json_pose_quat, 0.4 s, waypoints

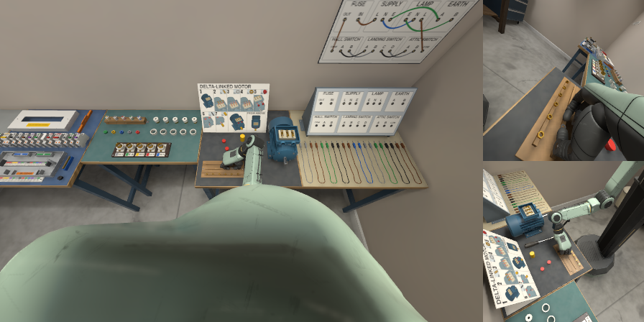R 497 214 11, 0 0 -100, -30 95 0, 6, tips 22 38 129, 24 74 131, 8 52 89, -13 48 80. Base. Camera 92 21 914, 46 15 -88, 31 -95 0
{"arm": {"position": [0.497, 0.214, 0.011], "rotation": [0.002, 0.154, -0.988, 0.001], "gripper": 0.006, "thumb": [0.022, 0.038, 0.129], "index": [0.024, 0.074, 0.131], "middle": [0.008, 0.052, 0.089], "ring": [-0.013, 0.048, 0.080]}, "base": [0.000, 0.000, 0.000]}

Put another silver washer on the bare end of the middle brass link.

{"arm": {"rotation": [0.001, 0.154, -0.988, 0.000], "gripper": 0.000, "thumb": [0.022, 0.044, 0.129], "index": [0.024, 0.069, 0.131]}}
